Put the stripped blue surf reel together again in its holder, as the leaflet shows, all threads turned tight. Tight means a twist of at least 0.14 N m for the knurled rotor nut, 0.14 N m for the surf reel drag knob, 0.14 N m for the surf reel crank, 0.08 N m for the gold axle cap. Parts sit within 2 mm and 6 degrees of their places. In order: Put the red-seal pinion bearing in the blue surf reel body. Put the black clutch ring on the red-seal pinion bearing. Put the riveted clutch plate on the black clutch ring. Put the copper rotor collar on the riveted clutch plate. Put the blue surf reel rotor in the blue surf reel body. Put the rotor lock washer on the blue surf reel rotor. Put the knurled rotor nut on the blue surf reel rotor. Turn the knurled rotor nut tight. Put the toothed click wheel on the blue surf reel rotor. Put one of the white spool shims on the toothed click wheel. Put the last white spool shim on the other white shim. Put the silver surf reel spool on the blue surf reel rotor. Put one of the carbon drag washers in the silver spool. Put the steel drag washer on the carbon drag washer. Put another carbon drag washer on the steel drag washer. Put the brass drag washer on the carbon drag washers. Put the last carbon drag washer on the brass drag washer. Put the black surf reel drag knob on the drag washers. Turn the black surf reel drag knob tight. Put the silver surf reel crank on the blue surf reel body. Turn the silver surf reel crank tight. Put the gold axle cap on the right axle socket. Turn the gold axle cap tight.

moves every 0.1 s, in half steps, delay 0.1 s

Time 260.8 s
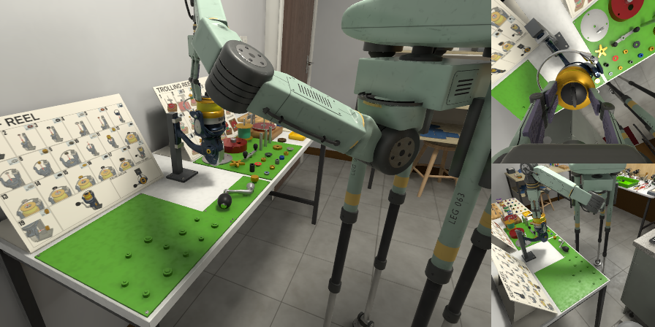C524 R473536454500600500588500547054e496516378

hold
R502486499e505486502
R502470499e511472506
R500464500e516466506
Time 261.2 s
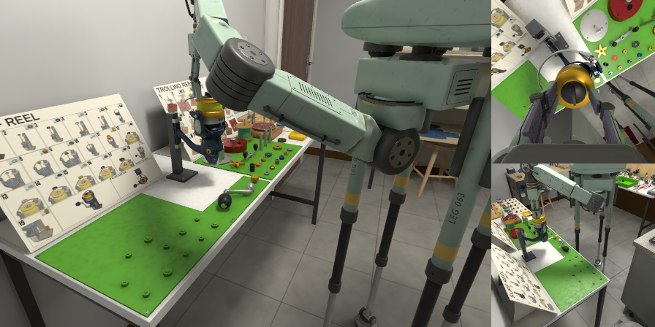C524 R473534454500600500588500547054e497515378

R501468502e514470507
R500480500e509480505
Re505492502
hold
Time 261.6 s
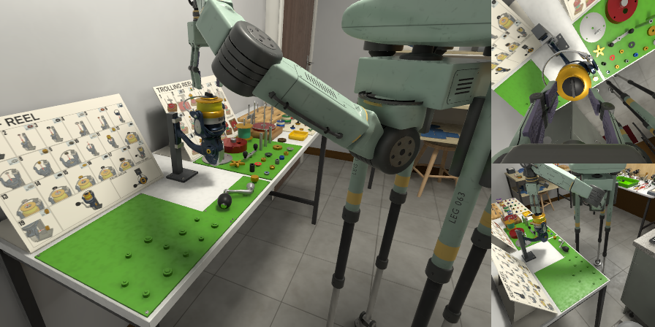C524 R474528454500600500588500547054e500509379

hold
B499500500
B492502500
B478506500
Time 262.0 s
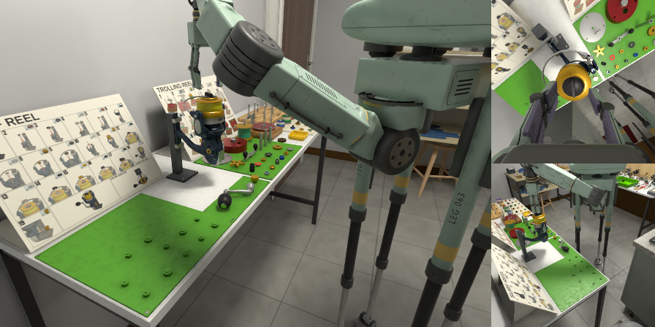C524 R474528454500600500588500547054e500509379

B463510500
B452514500
B446515500
R500500500 B447515500
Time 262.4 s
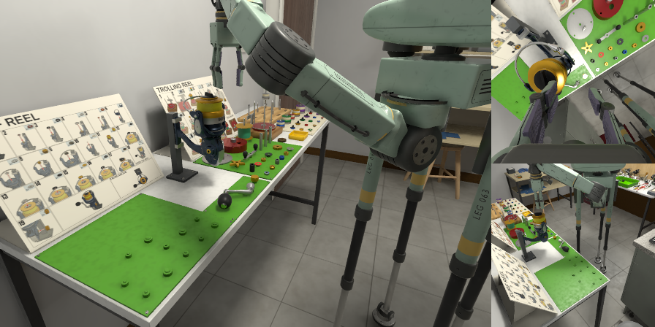C524 R491528459500600500588500547054e514509383

B452514500
B464511500
B477506500
hold
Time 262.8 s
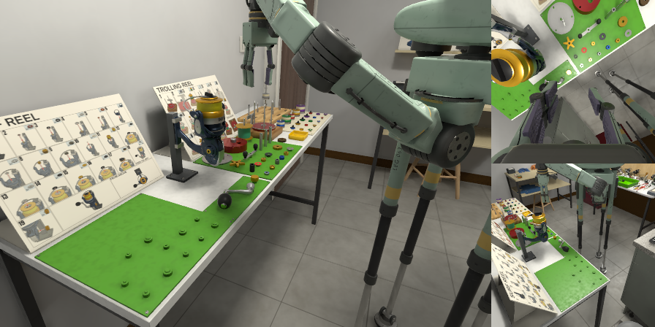C524 R510528464500600500588500547054e535509388

hold
hold
hold
hold
